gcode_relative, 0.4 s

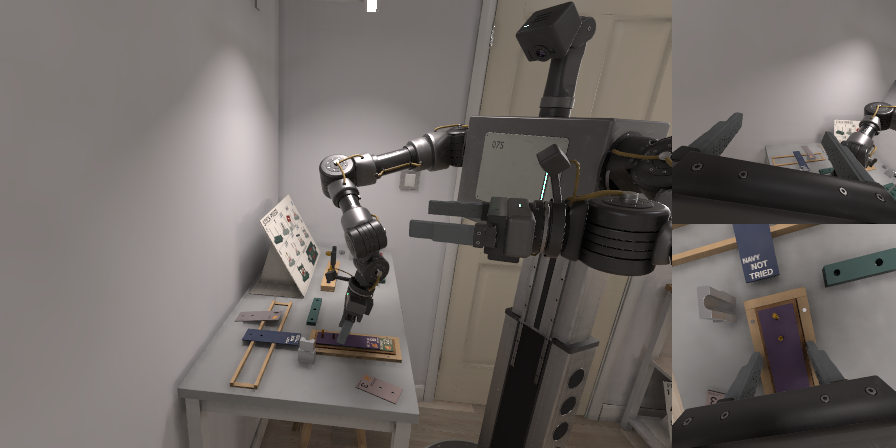R 464 -161 46, 26 -13 -96, -45 -89 0, 61. L 519 207 471, 68 -73 -7, -73 -68 1, 110. Base. Camera 813 582 593, -37 -88 -29, -93 37 5

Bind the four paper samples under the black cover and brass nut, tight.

T1 G91 G1 X42.6 Y-42.7 Z29.1 A-0.4 B-0.6 C-0.4 S60.8
